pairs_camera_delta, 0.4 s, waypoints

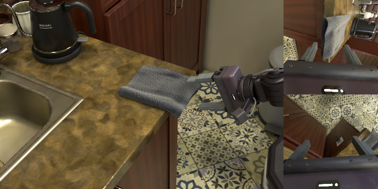R 140 -405 1098, 4 74 67, 24 64 -73, 110. L 140 -2 985, -74 6 67, -43 -81 -41, 68. Camera 1490, -5 -74 -67

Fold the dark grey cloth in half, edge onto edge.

R: position x=-1 y=+0 z=+1 rotation rx=+0.0 ry=+0.0 rz=+0.0 | L: position x=-24 y=+4 z=+25 rotation rx=+1.4 ry=-1.3 rz=+1.3
